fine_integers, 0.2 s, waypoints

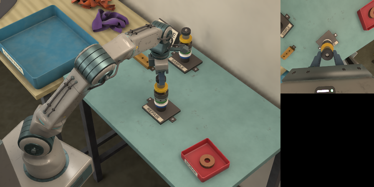R 537 -195 188, 1 -1 -100, -80 -60 0, 39. Camera -535 -872 1455, 55 40 -73, 56 -83 -4
53721,-19509,18818,28044,-14011,258,3899

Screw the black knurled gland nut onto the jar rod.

53658,-19300,18509,23403,-20920,175,2886
